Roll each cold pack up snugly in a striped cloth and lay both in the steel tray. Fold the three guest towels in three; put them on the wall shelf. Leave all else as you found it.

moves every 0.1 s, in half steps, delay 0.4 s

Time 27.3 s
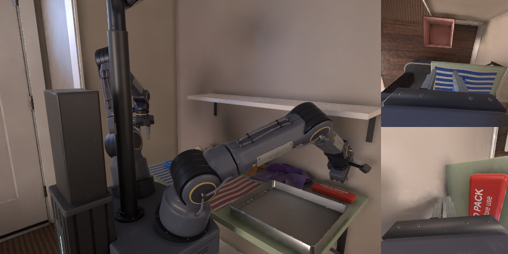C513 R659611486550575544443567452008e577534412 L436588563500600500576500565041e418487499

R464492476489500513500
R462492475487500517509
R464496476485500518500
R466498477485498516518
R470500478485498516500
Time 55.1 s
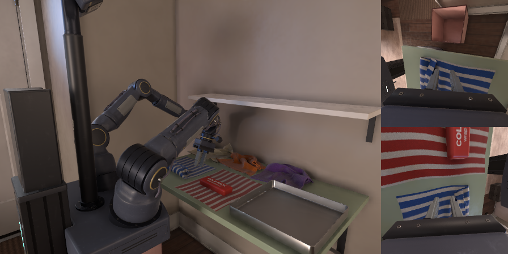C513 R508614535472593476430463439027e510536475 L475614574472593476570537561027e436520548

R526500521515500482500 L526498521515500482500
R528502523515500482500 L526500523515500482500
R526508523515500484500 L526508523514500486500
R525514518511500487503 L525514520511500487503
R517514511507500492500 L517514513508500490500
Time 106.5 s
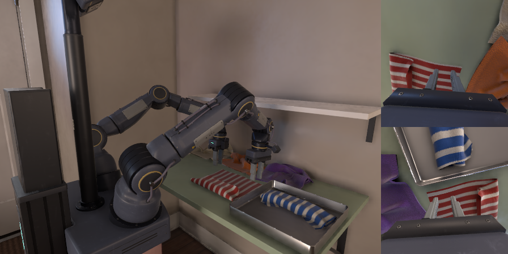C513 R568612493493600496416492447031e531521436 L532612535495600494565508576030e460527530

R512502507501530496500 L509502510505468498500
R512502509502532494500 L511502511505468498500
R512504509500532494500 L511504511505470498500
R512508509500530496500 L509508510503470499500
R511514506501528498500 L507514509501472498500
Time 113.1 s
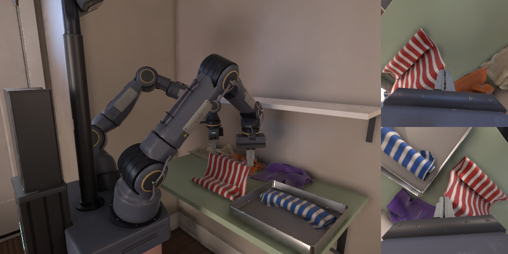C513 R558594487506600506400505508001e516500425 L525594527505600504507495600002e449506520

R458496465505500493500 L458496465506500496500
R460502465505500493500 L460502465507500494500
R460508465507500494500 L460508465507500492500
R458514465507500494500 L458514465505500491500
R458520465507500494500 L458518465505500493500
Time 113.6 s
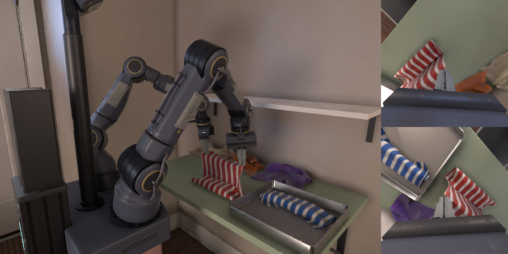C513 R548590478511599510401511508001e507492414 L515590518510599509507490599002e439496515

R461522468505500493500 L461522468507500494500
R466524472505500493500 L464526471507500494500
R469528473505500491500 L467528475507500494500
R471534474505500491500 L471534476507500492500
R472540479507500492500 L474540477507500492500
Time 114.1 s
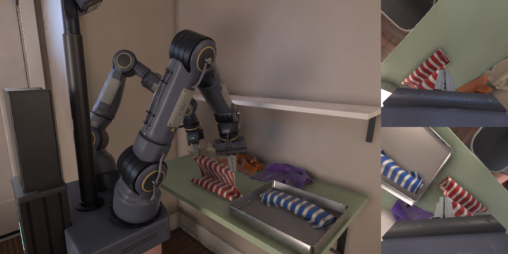C513 R538593469517597516402516509001e498488405 L504593509517598514506484599002e431490509

R477546481507500494500 L475546480507500492500
R480548484505500493500 L479548483505500493500
R486542491505500493500 L486542491504500495500
R491534495504500495500 L493534495504500495500
R496528499504500495500 L496528499504500495500
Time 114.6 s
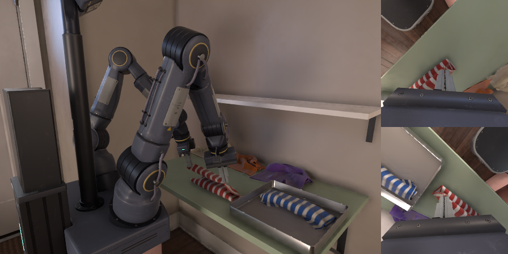C513 R530602462524595521403522510001e495487403 L497602502523595521505478597002e431488501

R498530499 L497530501504500495500
R501536503501500496500 L500536504504500495500
R505532504504500495500 L503532503503500497500
R504522506 L503522503
R502510505 L501510503501500498500
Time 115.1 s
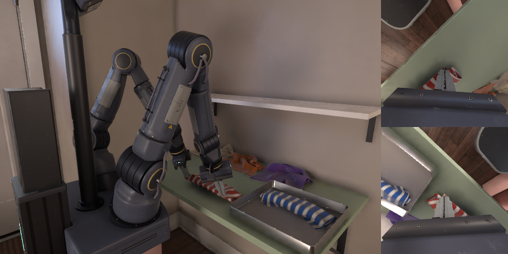C513 R527612460528593525404526511001e498488413 L494612500528593524504474596002e437490490

R500502504501500498500 L499504502501500498500
hold
R498498499
hold
R498498499500500500521 L497498501500500500520
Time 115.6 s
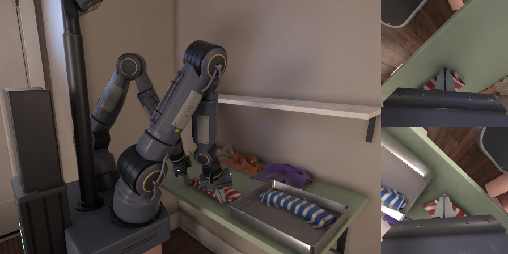C513 R528619461530592527405528511001e507493416 L495619501530592526503472596002e444494481

hold
hold
hold
hold
hold
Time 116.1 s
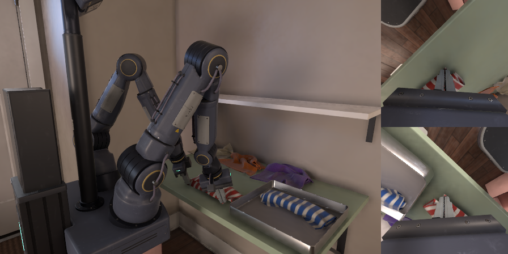C513 R528619461530591527405528511001e508493416 L495619501530592526503471596002e444495480

hold
hold
hold
hold
hold
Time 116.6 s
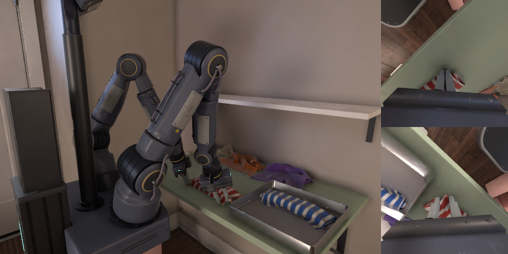C513 R528619461531591527405528511022e508493416 L495619501530592526503472596002e444494480

hold
hold
R494500498 L497500497
R492500493497500501500 L494500493497500501500
R486500486494500504500 L486500491496500505500
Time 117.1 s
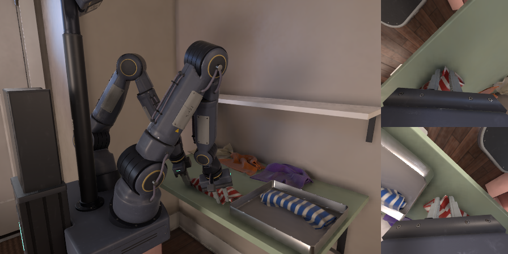C513 R528619461531591527405528511022e508493416 L495619501530592526503471596022e444494480

R481500482493500508500 L479500488493500508503
R478500479489500511500 L475500486492500510500
R483498483489500511506 L477500487490500509500
R488494491493498508500e475490516 L480500490490500509500
R491496495493496508500 L488498493493502508500
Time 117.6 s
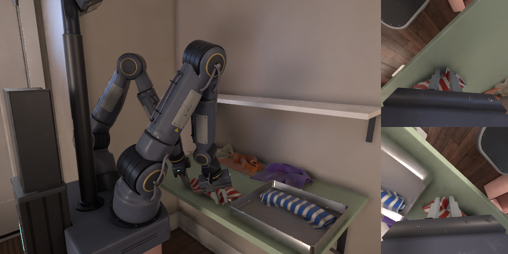C513 R527620459528593524404527511022e507492417 L493619499528593525504473596022e444494482

R492496493491494507513 L489496494493502508500
R489488496490488509500 L489490496492502510500
R488480498488484510508 L487482500491504512504
R488472498488482510500 L485474501489504513500
R487470501488482510507 L484472503489504513500
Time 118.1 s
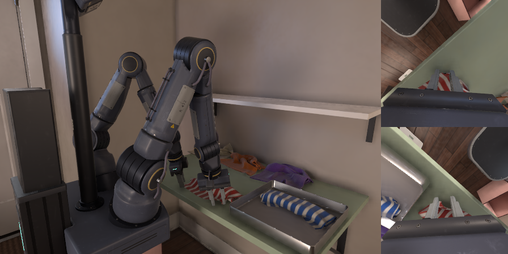C513 R524619456520596517402519507035e501490419 L489619497520596517506481598025e442493494

R486472503488482510500 L483472504491504512500
R488474504488482510508 L485476505491504512500
R491478507491480507500 L486478508493504508500
R493482512495478502508 L489480511496502505503
R495484519497476501500 L489478513497502503500
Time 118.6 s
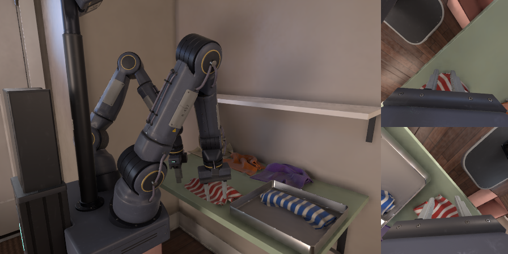C513 R521613456510599509401510491050e503490409 L485614497510599508511491599029e437493508

R496484526497476501508 L490480515
R500484534497476501500 L490480520499500502500
R502484541497476501508 L490480520499500504500
R504486546497478501500 L492482522497502503500
R504488551497478501508 L491482524
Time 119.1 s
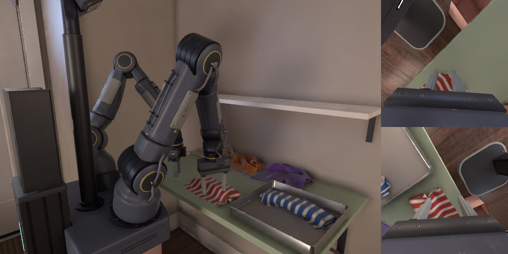C513 R519608459504600504404505472073e503490407 L483608499504600503514496599032e431492515

R507488556497476501500 L492482527499502502500
R508490559497476501506 L494482528499502502503
R508492559497478501500 L495486526
R505494553497482501500 L495488524499500502500
R504494540499486502500 L496490518499500502500
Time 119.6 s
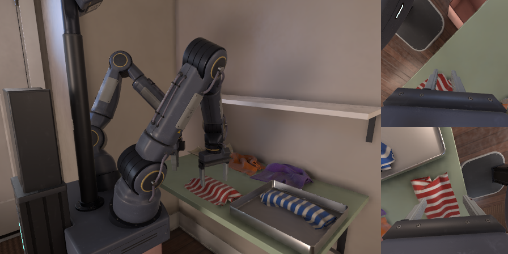C513 R521605471502600502412503452090e507492413 L481604505503600501515498599032e425491518

R502496524500492500500 L496492511499502502500
R502498511500496500500
hold
hold
hold
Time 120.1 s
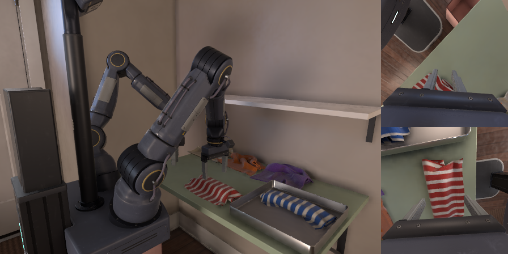C513 R523603484500600500422500438096e512497422 L480601512501600500516499599035e421491521

hold
hold
L501500498
hold
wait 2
R499504504
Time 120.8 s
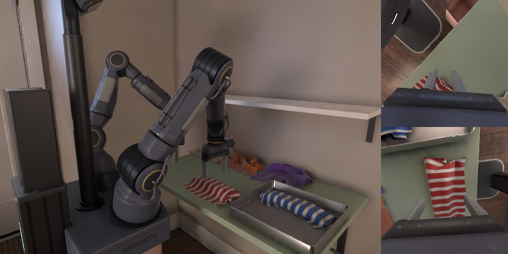C513 R523603485500600500422500437096e513497423 L480600512500600500516500599035e420491521

R499510508500500500503
R499522519500498500500
R499530525500496500500
R500536523500496500500
R501536515502496501500
R499536508
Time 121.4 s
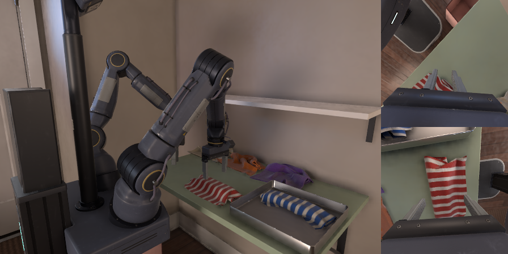C513 R523605486500600500422500437096e513498424 L480600512500600500516499599035e421491521

R501532503
R499528502501500498500
R500528500
R499522502
R498518499
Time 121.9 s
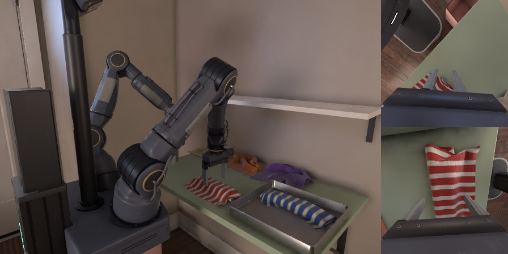C513 R523614491499600500424500435099e517503432 L480600512500600500516499599035e421491521

R498510499
hold
R498500499
hold
hold
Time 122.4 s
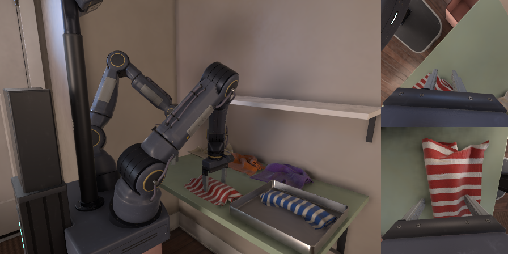C513 R523621491500600501424500435099e519506435 L480600512500600500516500599035e421491521

hold
R501500498500500500494
hold
R498498499
hold
R498498499500500500496
hold
R498500499500500500494
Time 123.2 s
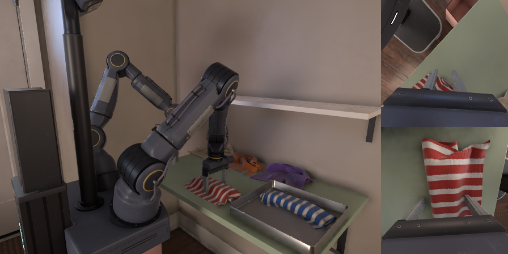C513 R524621491500600501424500435099e520507436 L480600512500600500516500599035e421491521

hold
R498498499500500500496
hold
R500498500500500500494
hold
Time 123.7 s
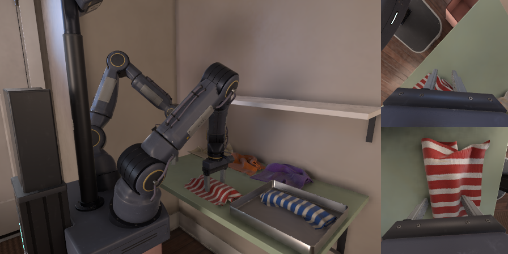C513 R523621491500600500424500435084e520507436 L480600512500600500516500599035e421491521

R499498497500500500496
hold
R498500499500500500494
R498500499
R498498499500500500496
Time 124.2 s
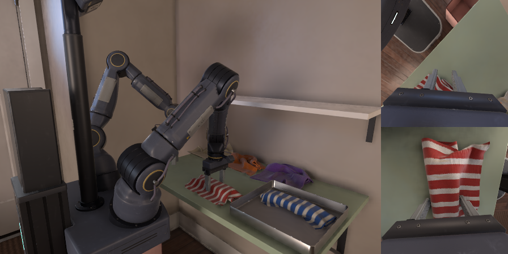C513 R524621491500600500424500435070e520507436 L480600512500600500516500599035e421491521

hold
hold
hold
R498500499501500498494
hold
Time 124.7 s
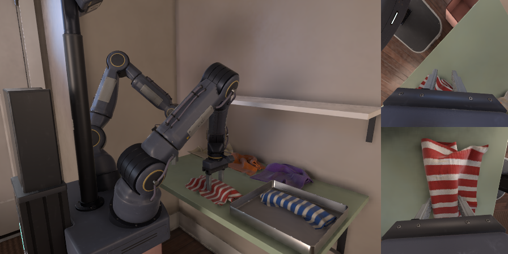C513 R523621491499600500424500435060e520507436 L480600512500600500516500599035e421491521

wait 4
R500494500
R500488500
R500476500500500500504
R498464499
R501454498
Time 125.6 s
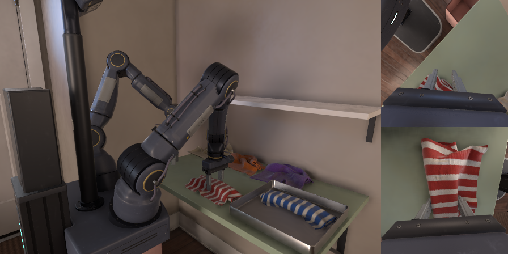C513 R523621491500600500424500435060e519507436 L480600512500600500516500599035e421491521

R501450498
R504450500501498498500
R508452497
R518452487504500495500
R530452477507500492500
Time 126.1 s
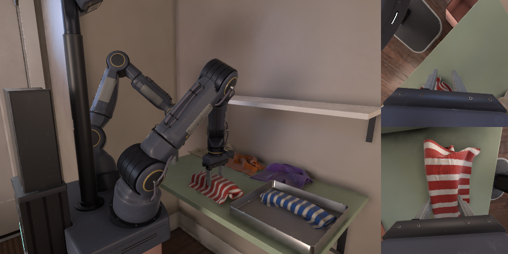C513 R524615491500600500424500435059e518504433 L480600512500600500516500599035e421491521

R543452465507500492500
R555454457507500492500
R559462452507500492500
R560472450507500492500
R556484453507500492500
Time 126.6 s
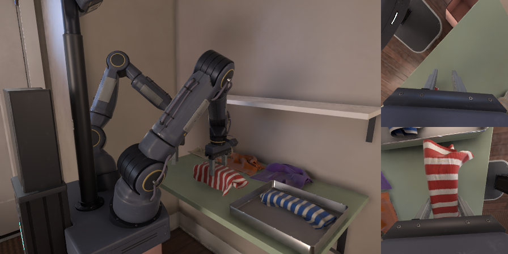C513 R528602489503600503425504434059e514498424 L480600512500600500516500599035e421491521

R554492454508502490500
R554496452509502488500
R554496452509500488500
R555496450509500488500
R556496448509500488500
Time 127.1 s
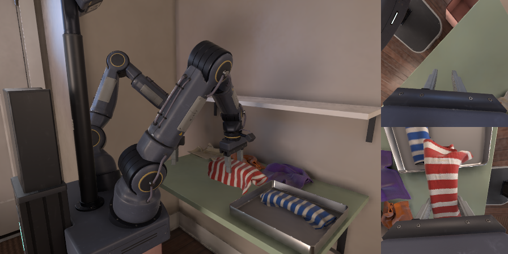C513 R543594477510599510425514435059e510494410 L480600512500600500516500599035e421491521

R556496448509500488500
R558496449509500488500
R553496450509500488500
R551496449509500488500
R547494454509500488500
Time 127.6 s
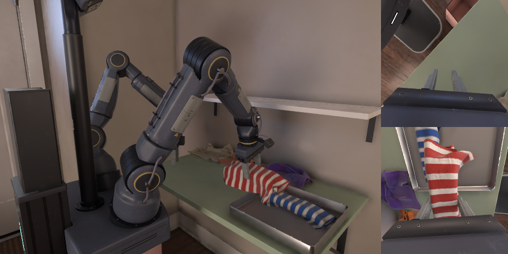C513 R558594464520596518427527437059e507493402 L480600512500600500516500599035e421491521

R543494459509500488500
R538500463509500488500
R530508466508500490500
R524516471507500492500
R519522479507502494500
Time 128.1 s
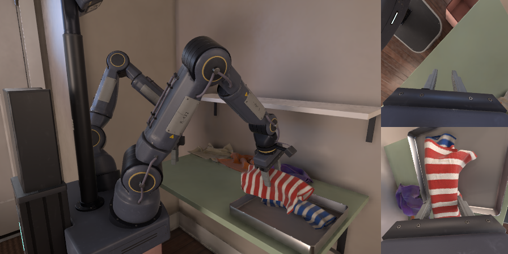C513 R572594451529592526431539439059e506494395 L480600512500600500516499599035e421491521

R511518487504500495500
R505510493501500496500
R501502496
hold
hold
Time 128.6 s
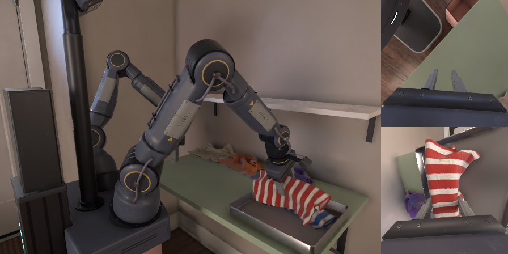C513 R581597443537587532434549443059e508496390 L480600512500600500516499599035e421491521

hold
hold
hold
hold
hold
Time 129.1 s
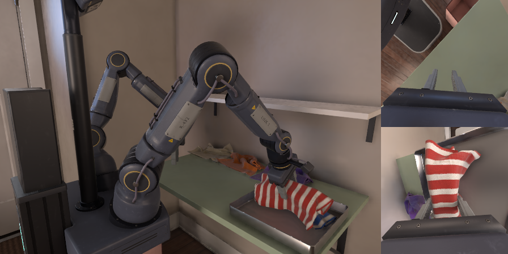C513 R582599442538587532434550443059e510497390 L480600512500600500516499599035e421491521

hold
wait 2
R497496501503500499500
R499498502506500496500
R502498505508500490500
R503500508511500487500
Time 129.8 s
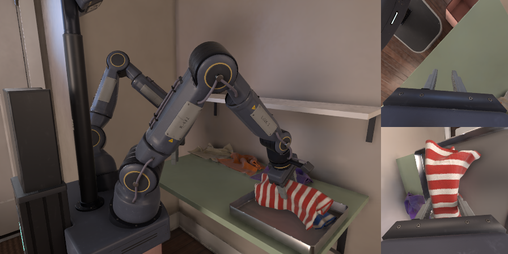C513 R582599442538587532434550443059e510497390 L480600512500600500516499599035e421491521

R503500510514500486500
R502502507515500484500
R502502507515500482500
R502502507516500480500
R500502504516500480500
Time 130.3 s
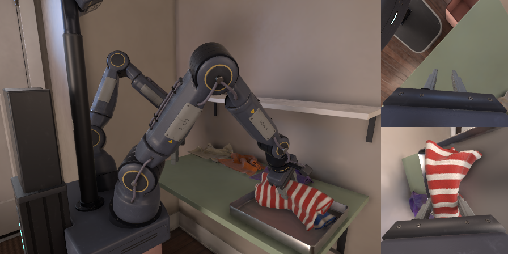C513 R583599443544581538438558447059e510498388 L480600512500600500516499599035e421491521

R499502504515500482500
R497504501511500489500
R494508498
R491512495
R486514491501500498500
